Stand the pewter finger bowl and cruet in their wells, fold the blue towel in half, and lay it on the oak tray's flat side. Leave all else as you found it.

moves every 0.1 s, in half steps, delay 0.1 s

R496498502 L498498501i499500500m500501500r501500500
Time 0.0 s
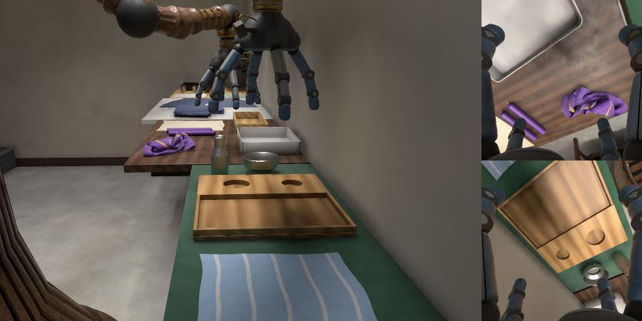C515 R513529463500600500472500596195t500390679i609500679m500609679r391500679e466441371 L488546615500600500528500404195t500610679i610500679m500390679r390500679e432481527

R502498495t500506500i494500500m500494500r506500500 L499502494500502500500t500494500i494500500m500506500r506500500
R509498484t500512500i489500500m500489500r511500500 L502504483500508500500t500488500i488500500m500512500r512500500
R520498465t500511500i489500500m500489500r511500500 L510508463500514500500t500489500i488500500m500512500r512500500
R531498443t500509500i489500500m500489500r511500500 L518514440500522500500t500491500i489500500m500511500r511500500
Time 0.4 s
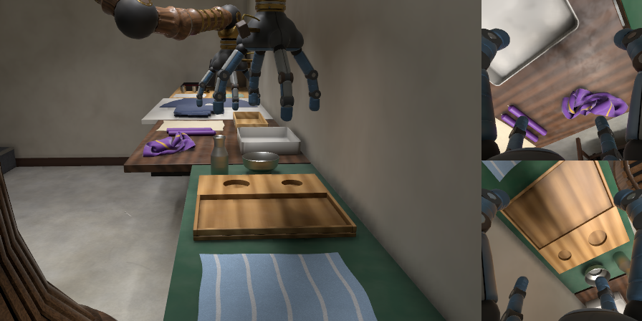C515 R516529459500600500472500596178t500401679i599500679m500599679r401500679e464441369 L489547611500600500522500402178t500599679i598500679m500402679r402500679e430482525

R542498426t500505500i489500500m500489500r511500500 L525520423500530500500t500494500i489500500m500511500r511500500
R549496417t500505500i489500500m500489500r511500500e483486477 L528522412499534498500t500495500i489500500m500511500r511500500
R550496419t500505500i489500500m500489500r511500500e488482482 L530522407499534498500t500495500i489500500m500511500r511500500
R545498426t500507500i489500500m500489500r511500500e491488487 L531522409500534500500t500493500i496500500m500504500r504500500
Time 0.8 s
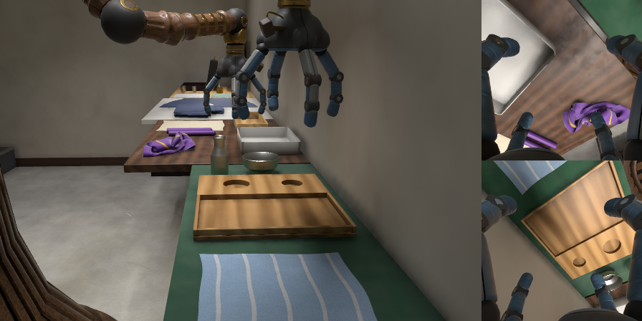C515 R527529441499600500472499596158t500409679i586500679m500586679r414500679e460438363 L496552591500600501497501400157t500591679i585500679m500415679r415500679e423486516

R533498444t500508500i489500500m500489500r511500500 L529522410498534501500t500492500i496500500m500504500r504500500
R520496465t500509500i489500500m500489500r511500500 L529524410497536499500t500492500i497500500m500503500r503500500e484502474
R509496484t500509500i489500500m500489500r511500500 L531524409499536498500t500496500i486500500m500514500r514500500e487500475
Rt500509500i489500500m500489500r511500500 L530522407499534498500t500501500i498500500m500502500r502500500
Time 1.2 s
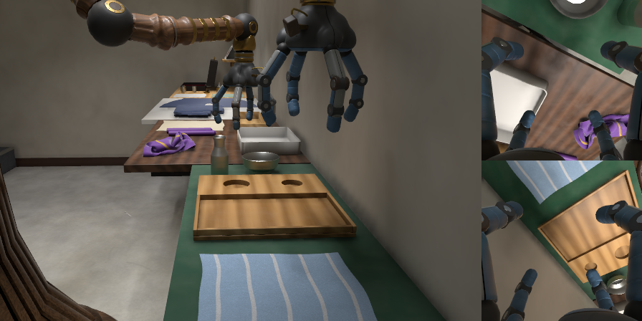C515 R533529431499600500472499596134t500419679i573500679m500573679r427500679e458437361 L503558571500600501469500405142t500582679i579500679m500421679r421500679e418487510

R498498501t500509500i488500500m500488500r512500500 L529520410499534498500t500501500i499500500m500501500r501500500
Rt500509500i488500500m500488500r512500500 L529522410498534501500t500498500i506500500m500495500r495500500
Rt500510500i488500500m500488500r512500500 L528520412498532501500i503500500r497500500
Rt500511500i494500500m500494500r506500500 L526518421499530498500e503490489
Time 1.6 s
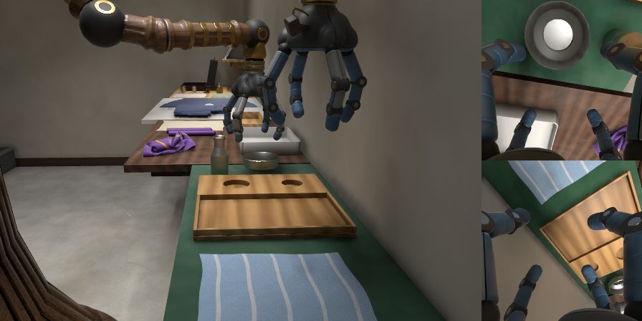C515 R533529431500600500472500596108t500431679i559500679m500559679r441500679e458437361 L511563550499600501446500416141t500582679i580500679m500421679r421500679e416487507

Rt500512500i495500500m500495500r505500500 L517514439498524496500
Rt500512500 L511508460499516498500
Rt500507498i486500497m500486497r514500497 L504504482499508498500m500499500
Rt500502500i499500500m500499500r501500500 L500500496
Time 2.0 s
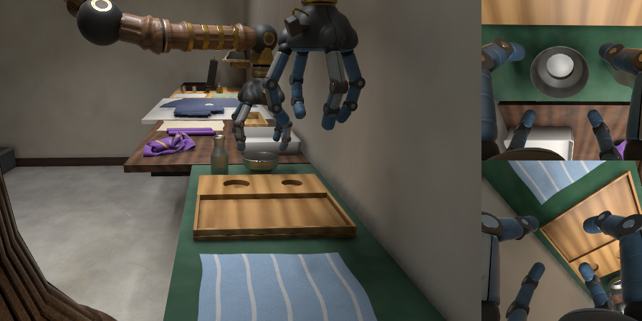C515 R533529431500600500472500596088t500445679i552500679m500552679r448500679e458437362 L514566540500600501435500424141t500581679i580500679m500420679r420500679e415486505

Rt500501500
Ri506500501m500506501r494500501
hold
hold
